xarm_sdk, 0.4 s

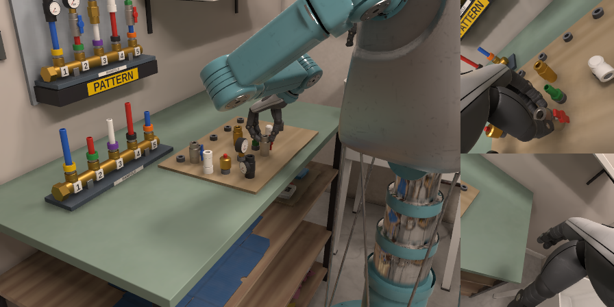R 378 -292 261, 0 0 -100, 100 0 0, 96, tips 15 -12 123, 21 106 124, 4 106 125. L 386 129 65, 0 0 -100, -87 -50 0, 19, tips 15 -26 124, 22 -60 126, 5 -60 126. Base. Camera -410 901 529, 70 -57 -42, -64 -77 -1
right.set_servo_cartesian([378.0, -292.5, 260.9, -180.0, 0.0, 90.0])
right.set_gripper_position(850)
right.move_thumb(15.0, -12.0, 123.1)
right.move_index(21.2, 105.6, 124.3)
right.move_middle(4.0, 106.3, 125.3)
left.set_servo_cartesian([385.5, 128.8, 65.3, 179.9, 0.1, -59.9])
left.set_gripper_position(171)
left.move_thumb(14.9, -25.9, 124.4)
left.move_index(21.5, -60.5, 126.0)
left.move_middle(4.5, -60.1, 125.8)
base.move(0.0, 0.0, 0.0)

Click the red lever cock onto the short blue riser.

right.set_servo_cartesian([377.9, -292.6, 260.9, -180.0, 0.0, 90.0])
left.set_servo_cartesian([385.4, 128.7, 67.3, 179.9, 0.1, -59.9])
left.set_gripper_position(17)
left.move_thumb(16.2, -40.5, 121.3)
left.move_index(20.3, -53.5, 123.6)
left.move_middle(4.5, -60.1, 124.8)
base.move(-0.2, -0.1, 0.0)
